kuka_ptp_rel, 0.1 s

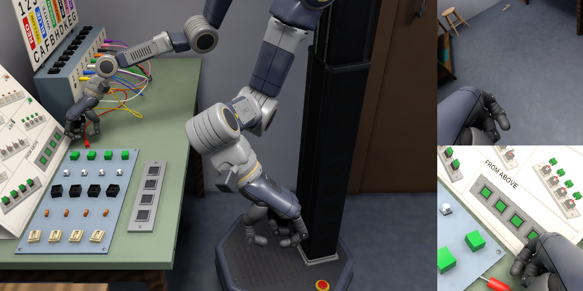R joints 12 32 -22 46 32 -41 -10, 622 -147 799, -3 23 -97, 99 13 0, 10, tips 17 29 106, 18 65 108, 7 44 74, -10 40 66, -21 39 59. L joints 10 25 43 94 -55 -106 98, 260 538 955, 13 20 -97, 95 -29 7, 10, tips 18 -29 106, 18 -65 107, 6 -43 74, -10 -40 66, -22 -39 59. Torso joints 692. Base. Camera 445 1000 1531, -17 -79 -58, -97 23 -4

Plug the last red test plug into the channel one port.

R: PTP_REL {A1 -0.45, A2 0.30, A3 0.07, A4 -1.55, A5 0.63, A6 1.16, A7 -0.61}
L: GRIP(10.0)
